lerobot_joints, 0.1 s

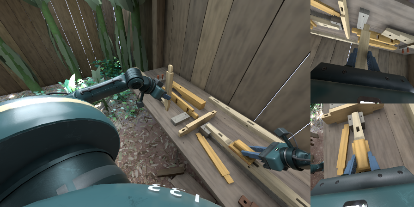R joints 44 29 -48 83 -107 64 -40, 551 -76 98, 22 61 -76, 95 -31 3, 33. L joints 3 68 1 127 57 -60 22, 474 328 239, 72 -19 -67, 26 97 0, 29. Torso joints 441. Base. Head 42 40. Camera 91 57 579, 57 51 -64, 67 -74 0
{"right_j1.pos": 44.3, "right_j2.pos": 29.1, "right_j3.pos": -47.5, "right_j4.pos": 82.9, "right_j5.pos": -106.8, "right_j6.pos": 64.4, "right_j7.pos": -40.4, "right_grip.pos": 30, "left_j1.pos": 2.6, "left_j2.pos": 68.5, "left_j3.pos": 0.6, "left_j4.pos": 126.5, "left_j5.pos": 57.0, "left_j6.pos": -59.9, "left_j7.pos": 22.2, "left_grip.pos": 26, "t1.pos": 441.4, "forward.pos": 0.0, "left.pos": 0.0, "turn_left.pos": 0.0, "pan.pos": 41.9, "tilt.pos": 40.0}

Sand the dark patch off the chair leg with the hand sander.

{"right_j1.pos": 46.7, "right_j2.pos": 23.6, "right_j3.pos": -49.8, "right_j4.pos": 77.5, "right_j5.pos": -108.6, "right_j6.pos": 64.4, "right_j7.pos": -38.9, "right_grip.pos": 1, "left_j1.pos": 2.9, "left_j2.pos": 68.5, "left_j3.pos": 0.4, "left_j4.pos": 126.2, "left_j5.pos": 57.2, "left_j6.pos": -59.9, "left_j7.pos": 22.0, "left_grip.pos": 0, "t1.pos": 440.8, "forward.pos": 0.0, "left.pos": 0.0, "turn_left.pos": 0.0, "pan.pos": 41.8, "tilt.pos": 40.0}
